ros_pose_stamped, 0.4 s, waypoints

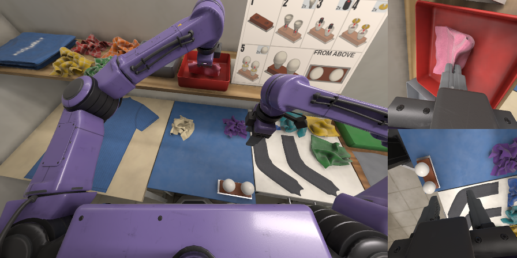R 355 -210 348, 0 0 -100, 98 -19 0, 50. L 613 -49 474, 57 -8 -81, -80 13 -58, 3. Base. Head 0 57. Camera 120 0 765, 54 0 -84, 0 -100 0
right_pose: {position: {x: 0.3554, y: -0.2102, z: 0.3481}, orientation: {x: 0.772, y: 0.636, z: 0.000, w: 0.002}}
right_gripper: {position: 0.0500}
left_pose: {position: {x: 0.6132, y: -0.0487, z: 0.4744}, orientation: {x: -0.620, y: 0.723, z: -0.230, w: 0.200}}
left_gripper: {position: 0.0033}
base: {forward: 0.0000, left: 0.0000, turn_left: 0.000}
head: {pan: 0.000, tilt: 1.001}

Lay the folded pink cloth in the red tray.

right_pose: {position: {x: 0.3555, y: -0.2101, z: 0.3480}, orientation: {x: 0.772, y: 0.635, z: -0.001, w: 0.002}}
left_pose: {position: {x: 0.5966, y: -0.0464, z: 0.4466}, orientation: {x: -0.631, y: 0.735, z: -0.187, w: 0.164}}
left_gripper: {position: 0.0042}
head: {pan: 0.002, tilt: 1.002}
